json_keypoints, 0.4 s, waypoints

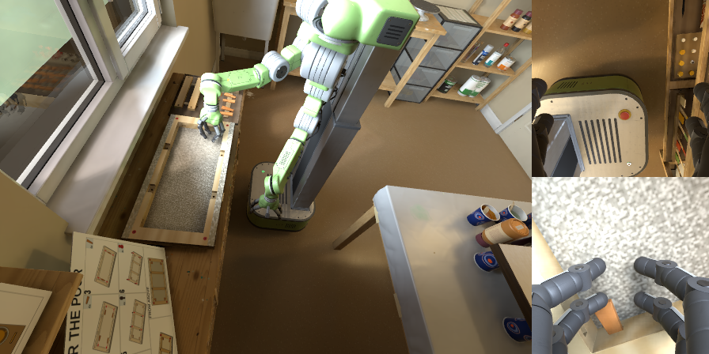R 445 108 805, 2 10 -99, 93 -37 -2, 24, tips 18 -20 146, 18 20 146, -18 20 146, -18 -21 147. L 148 349 572, 0 0 -100, 99 -11 0, 126, tips 18 74 147, 18 -74 147, -18 -74 147, -18 74 147. Base. Camera 275 879 1636, -9 -57 -82, -99 -5 14
{"right": {"points": [442.5, 96.0, 924.7, 424.8, 116.2, 805.6, 465.9, 99.7, 805.0], "thumb": [18.4, -20.2, 146.5], "index": [18.4, 20.1, 146.4], "middle": [-18.4, 20.5, 146.3], "ring": [-18.4, -20.6, 146.6]}, "left": {"points": [147.8, 348.9, 691.8, 220.3, 340.6, 571.8, 75.1, 357.2, 571.9], "thumb": [18.4, 74.0, 146.6], "index": [18.4, -74.1, 146.5], "middle": [-18.4, -74.1, 146.5], "ring": [-18.4, 74.1, 146.5]}, "base": [0.0, 0.0, 0.000]}

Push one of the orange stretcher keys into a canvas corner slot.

{"right": {"points": [442.9, 96.8, 938.8, 425.5, 117.4, 819.8, 466.7, 100.7, 819.2], "thumb": [18.4, -20.8, 146.0], "index": [18.4, 21.0, 146.1], "middle": [-18.4, 20.6, 146.2], "ring": [-18.4, -20.5, 146.5]}, "left": {"points": [147.8, 348.6, 692.1, 220.3, 339.3, 572.1, 75.3, 357.7, 572.0]}, "base": [0.0, 0.1, 0.000]}
